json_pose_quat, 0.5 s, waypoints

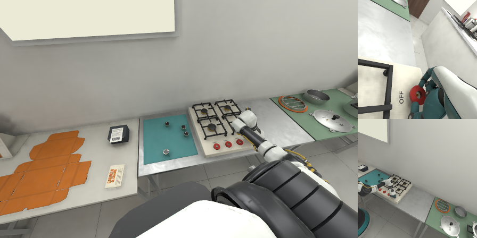R 228 -652 73, 2 0 -100, -70 -72 -1, 21, tips 16 22 107, 17 71 107, 6 45 62, -10 43 56, -22 42 51. Base. Head -26 49. Camera 60 -41 760, 59 -28 -75, -44 -90 0
{"arm": {"position": [0.228, -0.652, 0.073], "rotation": [0.001, -0.926, 0.377, -0.008], "gripper": 0.021, "thumb": [0.016, 0.022, 0.107], "index": [0.017, 0.071, 0.107], "middle": [0.006, 0.045, 0.062], "ring": [-0.010, 0.043, 0.056], "little": [-0.022, 0.042, 0.051]}, "base": [0.000, 0.000, 0.000], "head": [-0.451, 0.851]}

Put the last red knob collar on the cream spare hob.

{"arm": {"position": [0.228, -0.653, 0.062], "rotation": [-0.003, -0.926, 0.377, -0.012], "gripper": 0.006, "thumb": [0.016, 0.030, 0.105], "index": [0.018, 0.063, 0.105], "middle": [0.006, 0.044, 0.063], "ring": [-0.010, 0.044, 0.056], "little": [-0.021, 0.042, 0.051]}}
